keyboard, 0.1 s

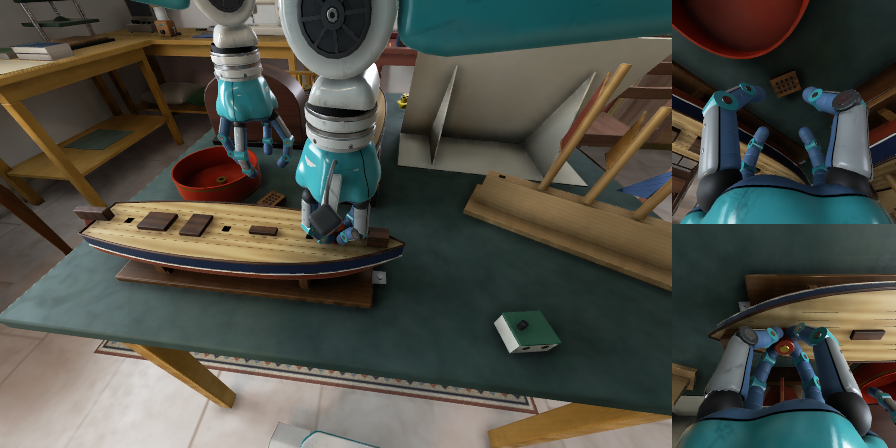R 1 224 219, -2 100 4, -62 -5 79, 9, tips 0 -11 122, 11 0 122, 0 12 123, -11 0 122. L -128 215 381, 0 100 1, 15 -1 99, 58, tips 0 35 123, 36 0 123, 0 -36 123, -36 0 123. Base. Head 12 44. Camera 319, 0 70 72, 100 0 0

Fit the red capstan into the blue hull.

R> z3 thumb 0 -1 0 index 1 0 0 middle 0 1 0 ring -1 0 0
